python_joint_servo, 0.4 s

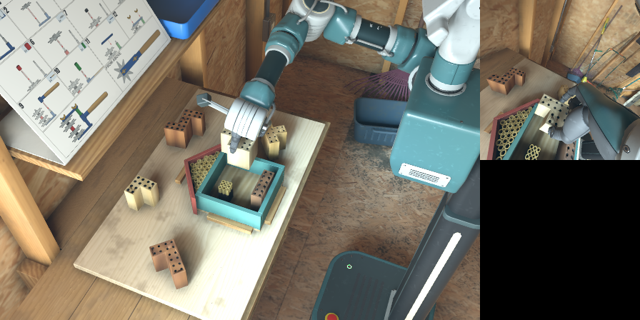R joints 108 -11 -102 83 -83 115 2, 462 126 182, 24 0 -97, 1 -100 0, 35, tips 15 13 124, 15 80 125, 6 45 62, -10 43 56, -22 42 51. Torso joints 668. Base. Camera 116 899 1077, 27 -60 -75, -92 -40 -1
arm.servo_j([1.891, -0.184, -1.774, 1.449, -1.449, 2.010, 0.040])
arm.gripper.move(0.035)
arm.move_thumb(0.015, 0.013, 0.124)
arm.move_index(0.015, 0.080, 0.125)
arm.move_middle(0.006, 0.045, 0.062)
arm.move_ring(-0.010, 0.043, 0.056)
arm.move_little(-0.022, 0.042, 0.051)
torso.move(0.668)
base.move(0.000, 0.000, 0.000)

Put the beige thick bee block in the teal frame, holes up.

arm.servo_j([1.815, -0.186, -1.781, 1.448, -1.499, 2.002, 0.059])
arm.gripper.move(0.020)
arm.move_thumb(0.017, 0.045, 0.117)
arm.move_index(0.019, 0.048, 0.117)
arm.move_middle(0.007, 0.045, 0.063)
arm.move_ring(-0.011, 0.043, 0.055)
